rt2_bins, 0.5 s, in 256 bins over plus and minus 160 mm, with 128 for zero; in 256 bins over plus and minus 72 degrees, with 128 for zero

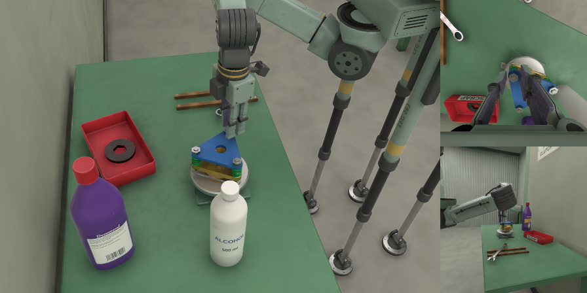R 597 115 144, 0 0 -100, -23 97 0, 27. Base. Camera 847 765 816, -22 -64 -73, -95 31 2

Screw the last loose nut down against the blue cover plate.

0 128 128 125 128 129 126 255 128 128 128
